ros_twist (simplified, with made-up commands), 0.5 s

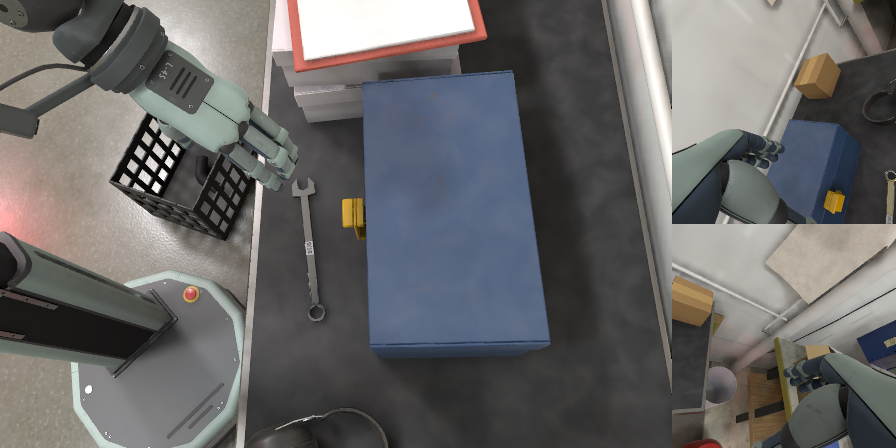R 468 30 552, 0 0 -100, 100 0 0, 81, tips 13 -10 103, 18 89 104, 3 90 105, -11 90 102. L 294 443 373, -1 2 -100, -94 -34 1, 81, tips 13 10 103, 18 -89 104, 3 -89 105, -11 -90 102. Camera 549 403 788, -32 14 -94, 69 72 -12

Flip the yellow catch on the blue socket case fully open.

right_twist: {linear: {x: 0.000, y: 0.001, z: 0.000}, angular: {x: 0.00, y: 0.00, z: 0.00}}
right_gripper: {position: 0.081}
right_thumb: {thumb_x: 0.000, thumb_y: 0.000, thumb_z: 0.000}
right_index: {index_x: 0.000, index_y: 0.000, index_z: 0.000}
right_middle: {middle_x: 0.000, middle_y: 0.000, middle_z: 0.000}
right_ring: {ring_x: 0.000, ring_y: 0.000, ring_z: 0.000}
left_twist: {linear: {x: 0.001, y: 0.034, z: -0.175}, angular: {x: 0.05, y: 0.02, z: 0.68}}
left_gripper: {position: 0.081}
left_thumb: {thumb_x: 0.000, thumb_y: 0.000, thumb_z: 0.000}
left_index: {index_x: 0.000, index_y: 0.000, index_z: 0.000}
left_middle: {middle_x: 0.000, middle_y: 0.000, middle_z: 0.000}
left_ring: {ring_x: 0.000, ring_y: 0.000, ring_z: 0.000}
